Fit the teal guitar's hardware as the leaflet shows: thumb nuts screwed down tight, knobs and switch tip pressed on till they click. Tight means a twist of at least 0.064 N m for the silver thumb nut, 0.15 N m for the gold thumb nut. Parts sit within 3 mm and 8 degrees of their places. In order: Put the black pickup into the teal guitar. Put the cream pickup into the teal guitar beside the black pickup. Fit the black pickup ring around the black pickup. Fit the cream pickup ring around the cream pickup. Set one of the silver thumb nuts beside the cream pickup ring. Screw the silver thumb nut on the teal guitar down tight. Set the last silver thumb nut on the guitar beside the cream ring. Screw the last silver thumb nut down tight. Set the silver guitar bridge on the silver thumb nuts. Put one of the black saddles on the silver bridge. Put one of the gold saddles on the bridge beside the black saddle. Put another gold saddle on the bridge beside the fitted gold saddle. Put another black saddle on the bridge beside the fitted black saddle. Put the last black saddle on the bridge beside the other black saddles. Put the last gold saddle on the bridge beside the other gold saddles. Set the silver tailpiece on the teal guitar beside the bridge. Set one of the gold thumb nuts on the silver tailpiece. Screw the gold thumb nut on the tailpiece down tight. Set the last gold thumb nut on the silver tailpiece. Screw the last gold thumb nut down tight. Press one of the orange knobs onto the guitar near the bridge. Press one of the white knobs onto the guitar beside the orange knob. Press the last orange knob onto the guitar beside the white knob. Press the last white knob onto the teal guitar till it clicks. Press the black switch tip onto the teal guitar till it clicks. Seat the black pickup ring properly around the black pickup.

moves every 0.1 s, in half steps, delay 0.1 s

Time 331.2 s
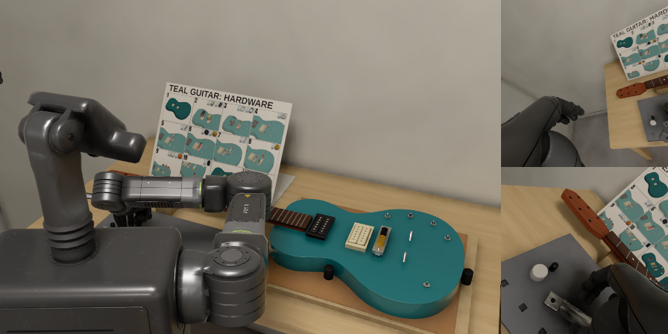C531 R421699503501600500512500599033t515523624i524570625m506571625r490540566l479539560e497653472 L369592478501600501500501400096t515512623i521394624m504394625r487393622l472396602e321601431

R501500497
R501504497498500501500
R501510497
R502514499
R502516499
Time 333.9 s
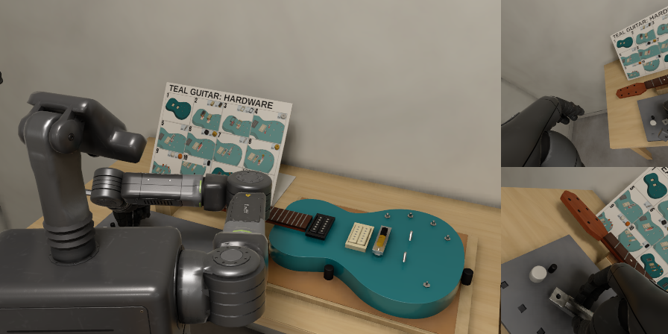C531 R421696503500600499512501599015t515532624i523562625m507562625r490540558l479539552e497652472 L369592478501600501500501400096t515512623i521394624m504394625r487393622l472396602e321601431

R532420493500488500500r500501499l500501499
R564432489500480500500
R590456485500476500500
R609480482500472500500m499494497r500502499l500501500
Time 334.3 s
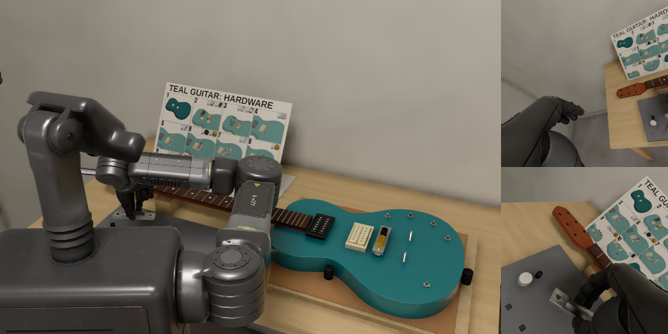C531 R427682502500600500504500600015t515532624i523562625m507562625r490541557l478541551e505644472 L369592478501600501500501400096t515512623i521394624m504394625r487393622l472396602e321601431

R611492481500472500500e627500455
R613498480500472500500e626500443
R610496479500472500500e624502430
R612498479497472499500e619504420
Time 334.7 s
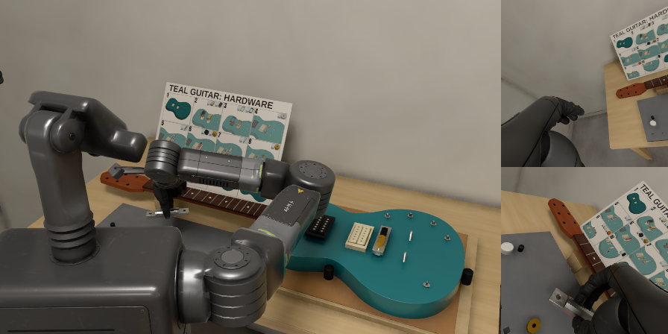C531 R449679498500600500484500599015t514532624i523562625m506562625r490543556l478542551e531644464 L369592478501600501500501400096t515512623i521394624m504394625r487393622l472396602e320601431

R611498481500472500500e611502408
R611500481500472500500e604500398
R611498481500472500500
R611498481500472500500
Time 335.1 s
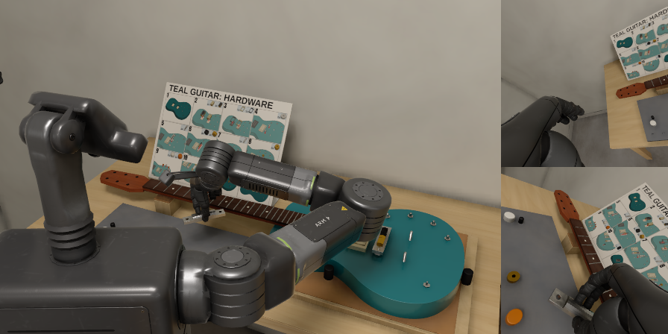C531 R469679495500600500467500595015t514532624i523562625m506562625r490543556l478542551e554645445 L369592478501600501500501400096t515512623i521394624m504394625r487393622l472396602e320601431

R611498481500472500500
R613498480499470498500
R611496481499470498500
R611498481500472500500
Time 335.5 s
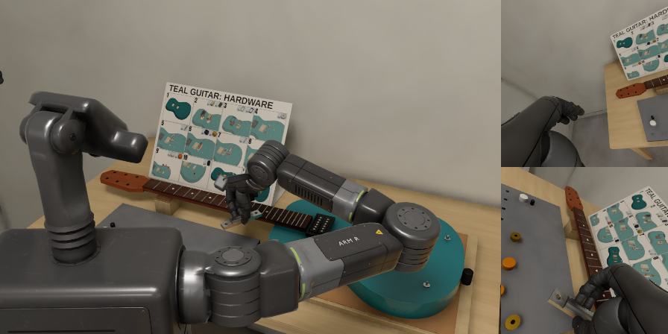C531 R491679491500600500450500586015t514532624i523562625m506562625r490543556l478542551e568643423 L369592478501600501500501400096t515512623i521394624m504394625r487393622l472396602e320601431

R609498482500472500500
R609498482500472500500
R609498482500470500500
R609498482499470498500
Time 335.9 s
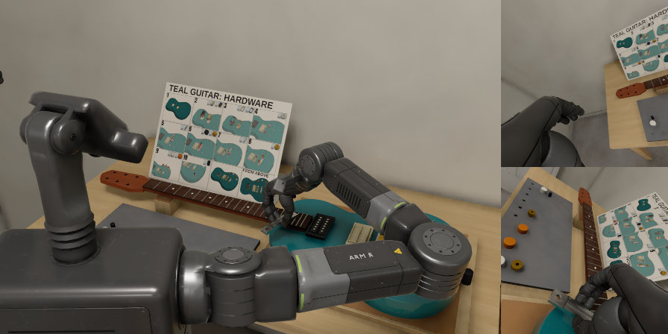C531 R514679488500600500433500575015t514532624i523562625m506562625r490543556l478542551e573640405 L369592478501600501500501400096t515512623i521394624m504394625r487393622l472396602e320601431

R611498481499470498500
R609498482499472498500
R609498482500470500500
R607498483500470500500
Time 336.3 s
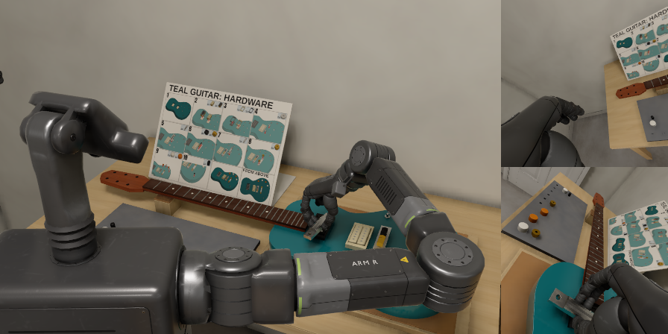C531 R537679484500600500420500560015t514532624i523562625m506562625r490543556l478542551e574638397 L369592478501600501500501400096t515512623i521394624m504394625r487393622l472396602e320601431

R607498483499472498500
R609498482499478498500
R607498483499484498500
R599498483
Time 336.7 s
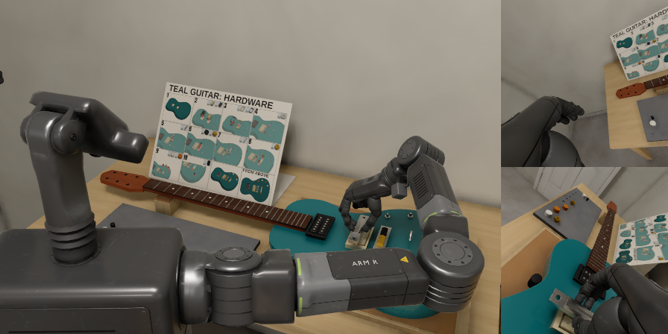C531 R559679481500600500410499543015t514532624i523562625m506562625r490543556l478542551e574639398 L370592478501600501500501400096t515512623i521394624m504394625r487393622l472396602e320601431

R589500486
R574502488
R563504492
R541510493
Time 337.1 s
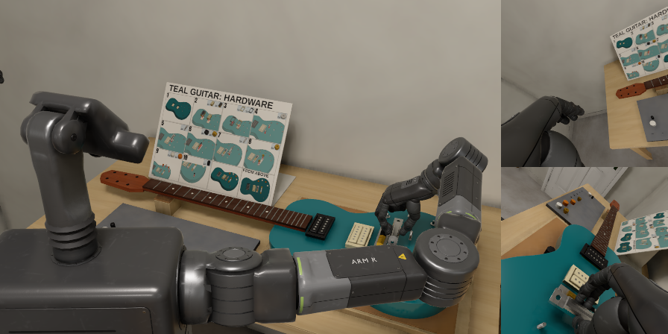C531 R579679477499600500408499538015t514532624i523562625m506562625r490543556l478542551e574640402 L370592478501600501500501400096t515512623i521394624m504394625r487393622l472396602e320601431

R524514495
R510510497
R502502499
hold
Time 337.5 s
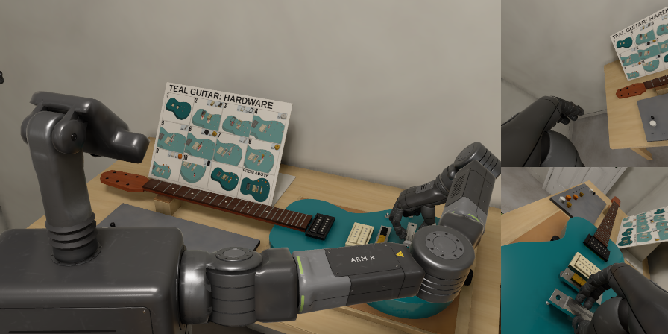C531 R587682476500600500408500538015t514532624i523562625m506562625r490543556l478542551e573641405 L370592478501600501500501400096t515512623i521394624m504394625r487393622l472396602e320601431

hold
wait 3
R496496500
R494496501
hold
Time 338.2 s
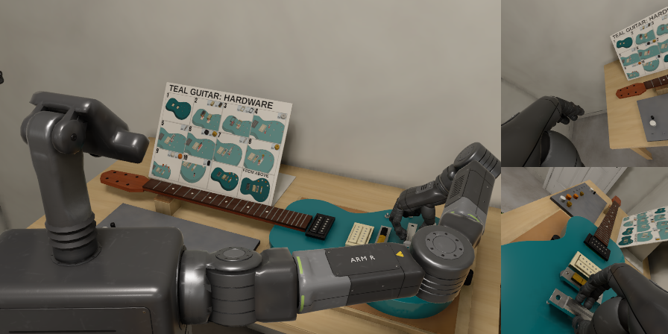C531 R587682476500600500408500538015t514532624i523562625m506562625r490543556l478542551e573641405 L369592478501600501500501400096t515512623i521394624m504394625r487393622l472396602e320601431

hold
hold
R499500498500504500500
R498502496499506498500
R498504496
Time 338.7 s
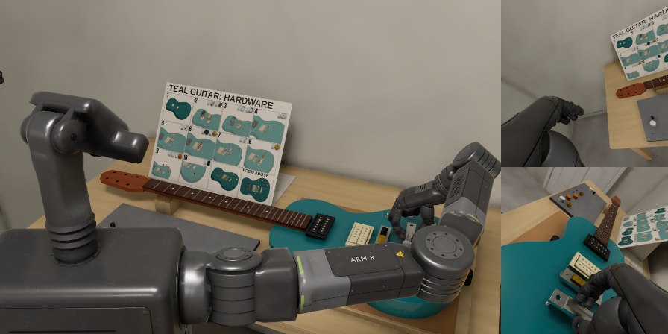C531 R587682476500600500408500539015t514532624i523562625m506562625r490543556l478542551e573641405 L369592478501600501500501400096t515512623i521394624m504394625r487393622l472396602e320601431

R498504496
R499506498
R497506499t502511497
R498504501
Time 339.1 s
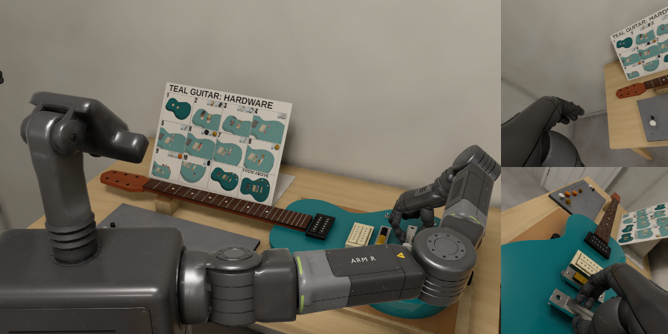C531 R587684476501600499409501541015t514532624i523562625m506562625r490543556l478542551e574641403 L369592478501600501500501400096t515512623i521394624m504394625r487393622l472396602e320601431

hold
hold
hold
R497502499
R496506497
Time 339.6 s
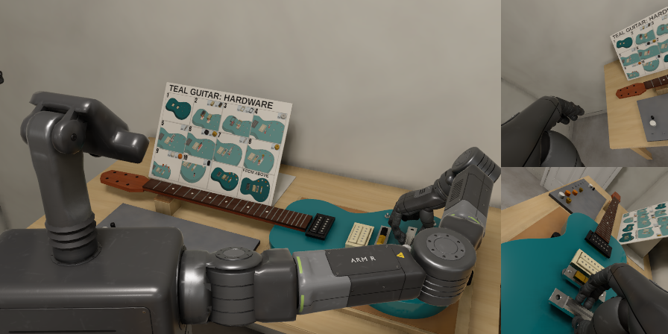C531 R587685476501600499409501541015t515532624i523562625m506562624r490543556l478542551e574641404 L369592478501600501500501400096t515512623i521394624m504394625r487393622l472396602e320601431

R496512497
R497514499
R498516501
R497514499
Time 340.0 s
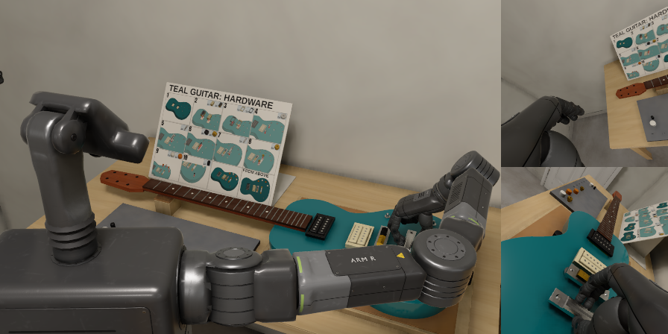C531 R587687476501600499409501541015t515532624i523562625m506562624r490543556l478542551e574641403 L370592478501600501500501400096t515512623i521394624m504394625r487393622l472396602e320601431

R499510498
R499504498t500509498i500496499m500496499
Rt500503500i500498500m500499500
R497498499t500499500i500501500m500501500
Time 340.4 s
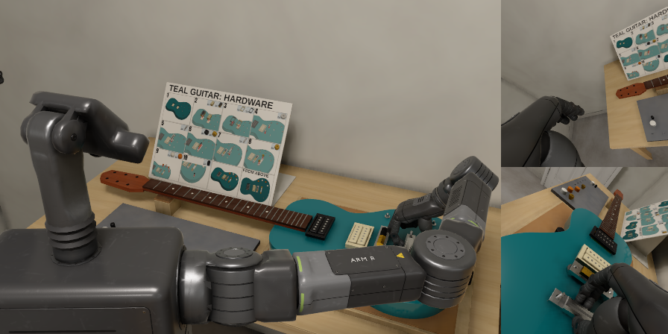C531 R587690476501600499409501541015t515532624i524562625m506562625r490543556l478542551e574642403 L370592478501600501500501400096t515512623i521394624m504394625r487393622l472396602e320601431

Ri500501500m500501500
Rt500498500i500502500m500502500
Rt500498500i500503500m500503500
Rt500496500i500504500m500504500
Rr500499501l500499501
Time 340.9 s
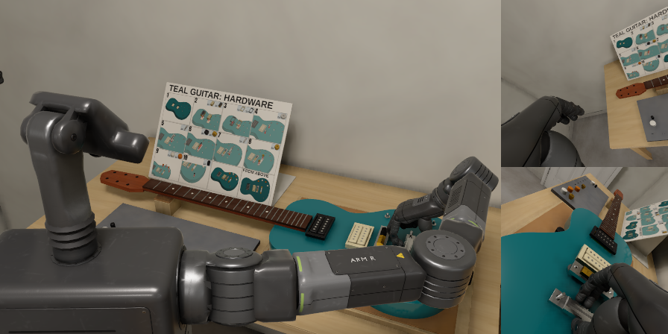C531 R587690476501600499409501541020t515529624i524564625m506565625r490543556l478542551e574641403 L369592478501600501500501400096t515512623i521394624m504394625r487393622l472396602e320601431

Ri500502500m500502500r500497503l500500503
Ri500501500r500498506l500499504
Rt501499500i500501500m500501500r500500505l501497504
R498494501r500500503l501498504
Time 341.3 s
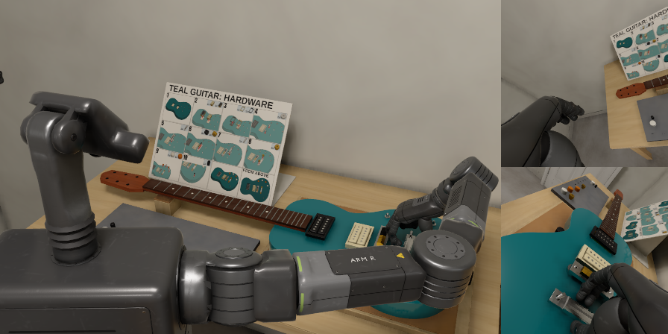C531 R587690475501600499409501541027t514526624i524568625m506568625r490540559l478541554e574641403 L369592478501600501500501400096t515512623i521394624m504394625r487393622l472396602e320601431

R498490501i500501500r500500502l501499504
R498482501t500499500r500500502
R499478498
R499474498r500500502l500500501
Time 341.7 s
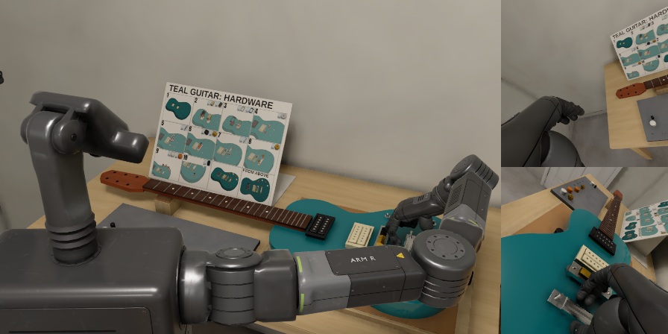C531 R587689476501600500409501541028t515525624i524569625m506568625r490541563l479539559e574641403 L370592478501600501500501400096t515512623i521394624m504394625r487393622l472396602e320601431

R497474499
R497480499r500500502
hold
hold
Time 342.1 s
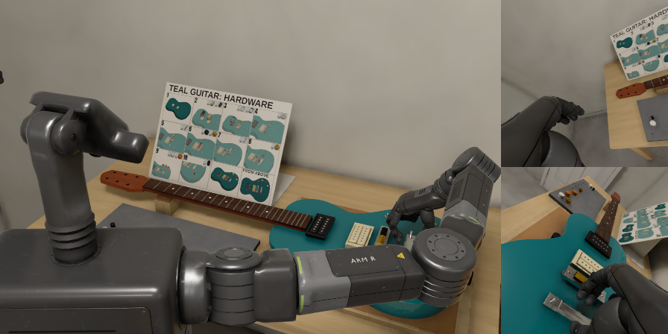C531 R587684476501600500409501541029t515525624i524569625m506568625r490541565l479539560e574641403 L369592478501600501500501400096t515512623i521394624m504394625r487393622l472396602e320601431

hold
R482486500
R462474501t500499500i500501500m500502500
R431474500
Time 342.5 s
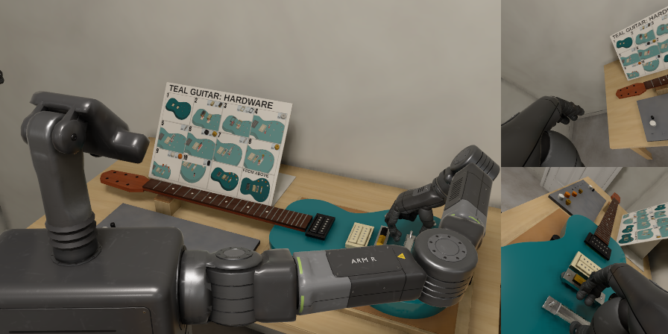C531 R585683476501600499409501541029t515525624i524569625m506568625r490541566l479539560e574641403 L370592478501600501500501400096t515512623i521394624m504394625r487393622l472396602e320601431

R406484499500502500500t500499500i500501500
R390492498500504500500t500499500
R384496499501506502500
R381498498501506502500
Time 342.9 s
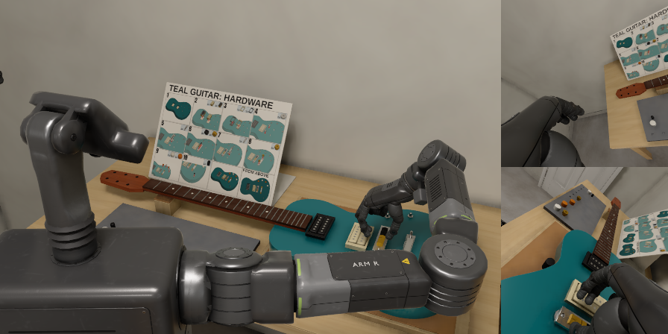C531 R567680476502600499409502542031t515524624i524570625m506570625r490541566l479539560e574638395 L369592478501600501500501400096t515512623i521394624m504394625r487393622l472396602e320601431

R379500499501504502500
R382498500501504502500
R380498501501504502500
R382498500501506502500
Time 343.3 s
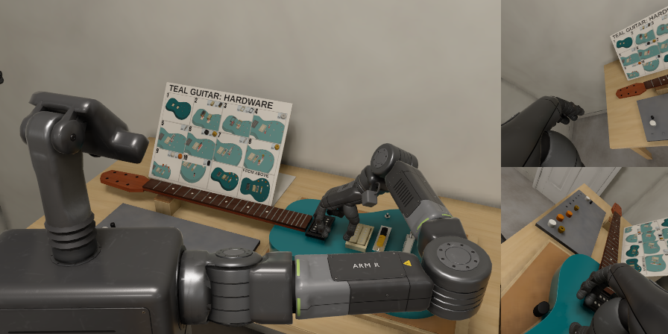C531 R543680476501600499411501545032t515523624i524570625m506570625r490541566l479539560e575636392 L369592478501600501500501400096t515512623i521394624m504394625r487393622l472396602e320601431

R381498498
R381498498501504502500
R382498500501504502500
R382498500501506502500
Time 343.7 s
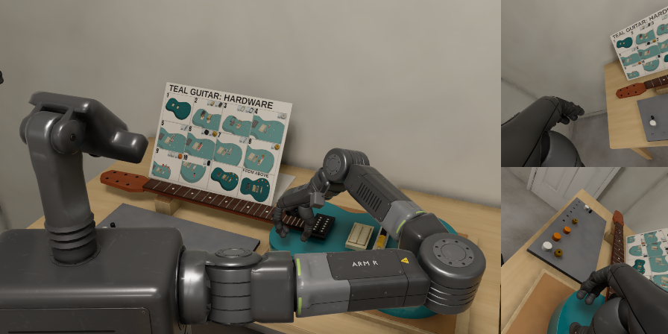C531 R522680475501600500412501548032t515523624i524570625m506570625r490541566l479539560e574638396 L369592478501600501500501400096t515512623i521394624m504394625r487393622l472396602e320601431

R382498500e490520567
R384500499500504500500
R386506500500504500500
R402528499501504502500
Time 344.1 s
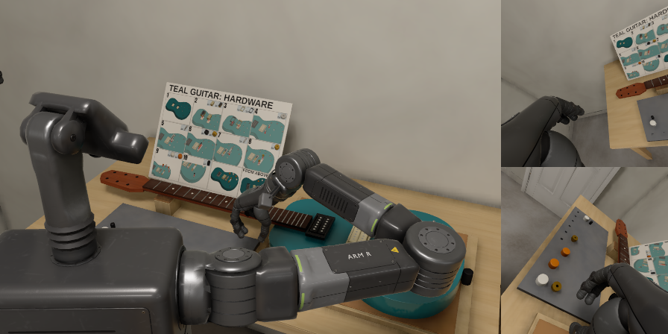C531 R498680475501600500414501550032t515523624i524570625m506570625r490541566l479539560e572643410 L369592478501600501500501400096t515512623i521394624m504394625r487393622l472396602e321601431

R424548499
R457562499
R481562498
R495552498
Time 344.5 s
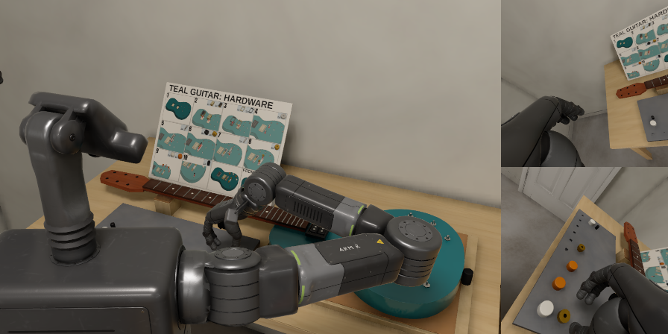C531 R482691476500600500415500552032t515523624i524570625m506570625r490541566l479539560e568649422 L369592478501600501500501400096t515512623i521394624m504394625r487393622l472396602e321601431

R499538498
R500522500
hold
hold
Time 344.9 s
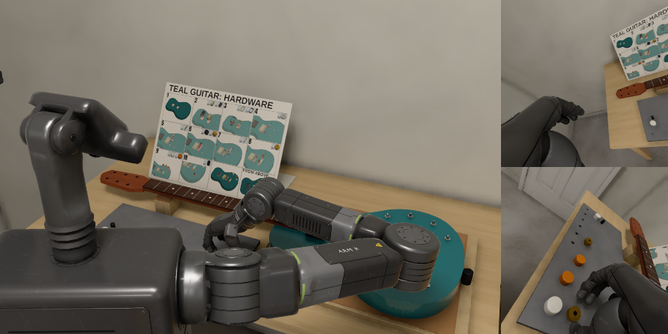C531 R481698476500600500415500552032t515523624i524570625m506570625r490541566l479539560e568652422 L369592478501600501500501400096t515512623i521394624m504394625r487393622l472396602e321601431

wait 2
R501498497
hold
R502498499
R502498499
hold
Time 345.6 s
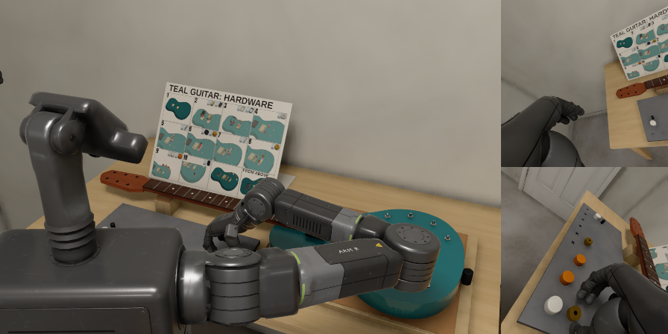C531 R481698476500600500415500552032t515523624i524570625m506570625r490541566l479539560e568652422 L369592478501600501500501400096t515512623i521394624m504394625r487393622l472396602e320601431

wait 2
R499502498
R496506497499502498500
R496512497
R499516498
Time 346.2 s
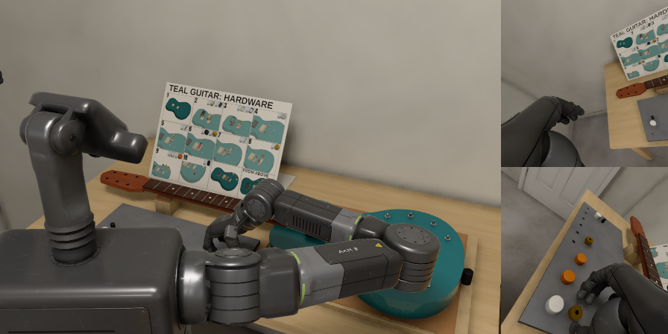C531 R481699475501600500415501553032t515523624i524570625m506570625r490541566l479539560e568652422 L369592478501600501500501400096t515512623i521394624m504394625r487393622l472396602e320601431

R500516500
R502514499
R500508500
hold
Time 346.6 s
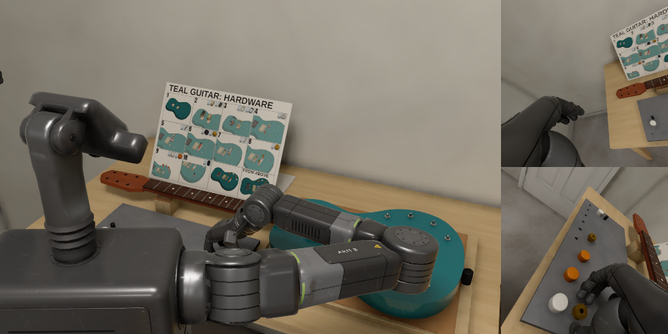C531 R481702475501600500415501553032t515523624i524570625m506570625r490541566l479539560e567653422 L369592478501600501500501400096t515512623i521394624m504394625r487393622l472396602e320601431

hold
Rt500503500i500498500m500498500
Rt500508500i500492500m500492500
Rt500512500i500489500m500489500
Rt500504500i500496500m500497500
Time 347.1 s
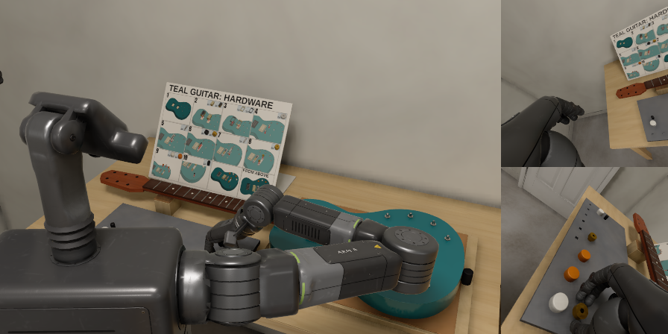C531 R481702475501600500415501553022t515528624i524565625m506566625r490541566l479539560e567653422 L369592478501600501500501400096t515512623i521394624m504394625r487393622l472396602e320601431

Rt500505499i499498499m500499499r500500499l500500499
Rt501509497i499497499m500497498r500500497l501500497
Rt501511497i499495499m500495498
Rt501507498i500496499m500496499r499500497l501501497
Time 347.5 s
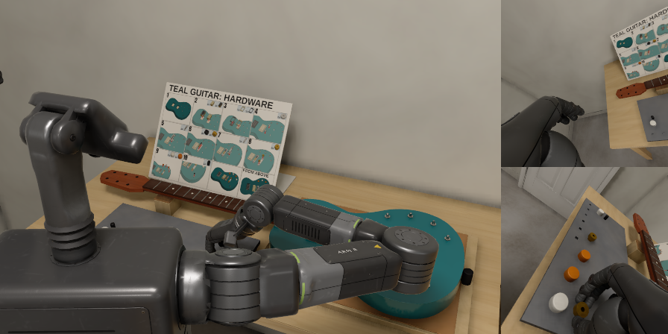C531 R481702475501600500415501553015t515533624i524562625m506563625r491541564l479539558e567653422 L369592478501600501500501400096t515512623i521394624m504394625r487393622l472396602e320601431

Rt501507498i499495498m499495498r499500497l501500497
R499494498
R499488498i499496499r500500497l500500498
R499482498m500496499l500500498
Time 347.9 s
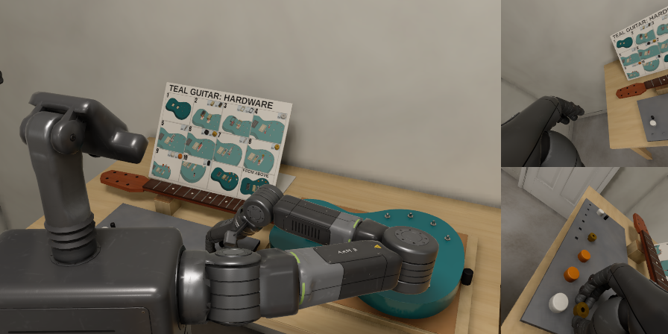C531 R481702475501600500415501553015t515532624i523561625m506562624r490540561l479539555e567653422 L369592478501600501500501400096t515512623i521394624m504394625r487393622l472396602e320601431

R502480499
R502476499t500508498r500501497l500501498
R500474500
R499482498
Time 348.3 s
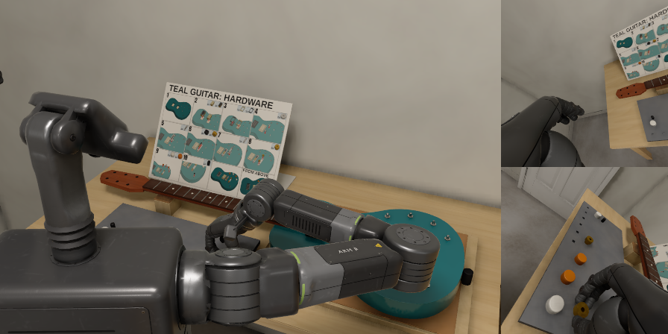C531 R481698475501600500415501553015t515532624i523562625m506563625r490541558l479540552e568652422 L369592478501600501500501400096t515512623i521394624m504394625r487393622l472396602e320601431

R499492498
Rr500501499l500501499
hold
hold
R500476500
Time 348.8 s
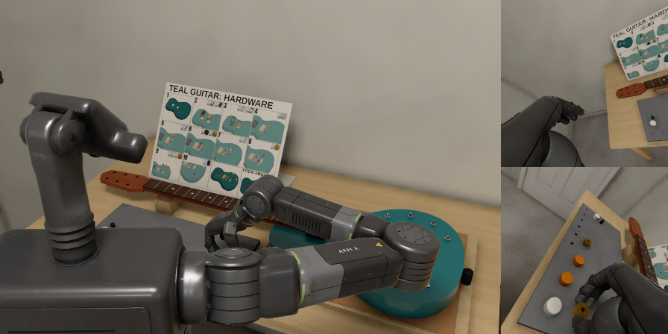C531 R481696475501600500415501553015t515532624i523562625m506563625r490542556l478541551e568651422 L369592478501600501500501400096t515512623i521394624m504394625r487393622l472396602e320601431

R502450499
R514424497
R531418496500498500500
R564434493
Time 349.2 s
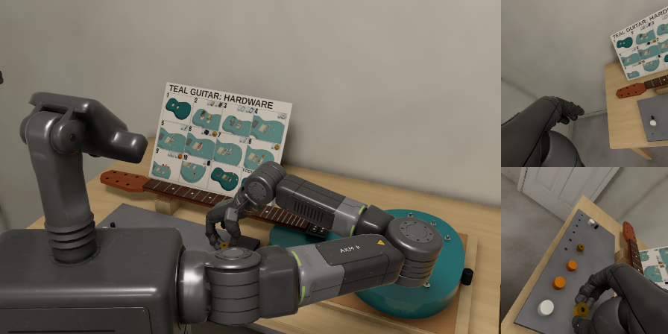C531 R483686475501600500415501553015t515533624i523562625m506563625r490542556l478541551e568649422 L369592478501600501500501400096t515512623i521394624m504394625r487393622l472396602e320601431

R591460491t500509497m500495498r500501499
R611480490t501511497i499495498m500494498
R613492489501498502500t500509497m500495498
R613498489t501510497
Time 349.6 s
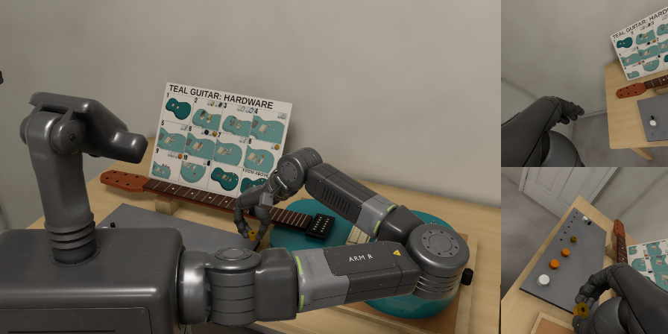C531 R499678474500600500415500552014t515533624i523561625m506563625r490543556l478541551e573642408 L369592478501600501500501400096t515512623i521394624m504394625r487393622l472396602e320601431

R611498490500498500500t500507498i500497499l500501500
R613498489
R613500489500498500500t501508498
R614500491500498500500
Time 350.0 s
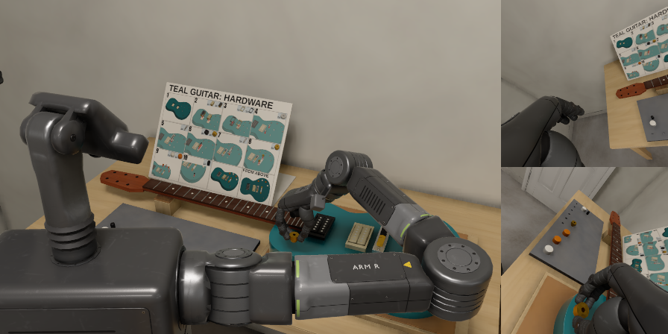C531 R522678472499600501414499551014t514532624i524561625m506562625r490543556l478542551e574636391 L369592478501600501500501400096t515512623i521394624m504394625r487393622l472396602e320601431

R614498491
R611498490499498498500e498496479
R611498490e500506491
R611498490500498500500t501510497i499496499e500506496
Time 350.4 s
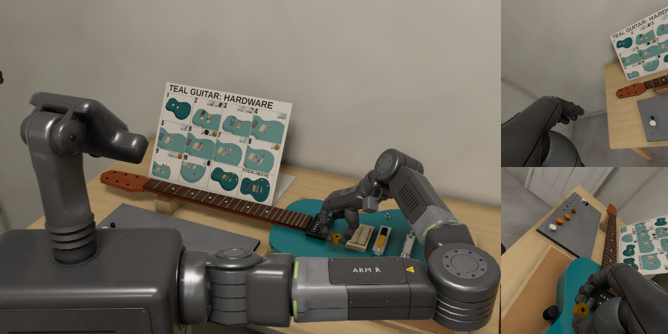C531 R548678469499600501413499550014t515532624i524561625m506562625r490543555l478542551e574633384 L369592478501600501500501400096t515512623i521394624m504394625r487393622l472396602e320601431

R609498491500498500500t501511497i499495499m500494498
R602500490t501512497
R592500493499498498500t501512496i499494498
R580500494m500493497
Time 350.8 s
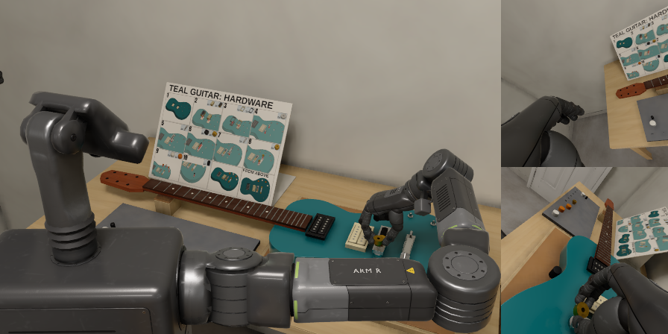C531 R570678467498600501413498549014t515533624i524561625m506563625r490543555l478542551e574634384 L370592478501600501500501400096t515512623i521394624m504394625r487393622l472396602e320601431

R564504495
R545510496
R526514498t501508498i500497499m500495498
R511510499
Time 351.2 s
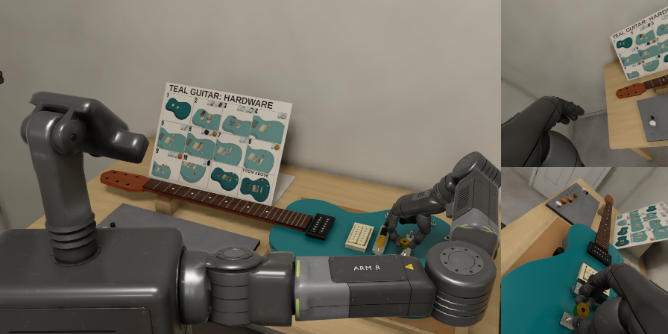C531 R582680466498600501413498548014t515533624i524561625m506562625r490543555l478542551e574635388 L370592478501600501500501400096t515512623i521394624m504394625r487393622l472396602e320601431

hold
hold
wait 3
R496498502
hold
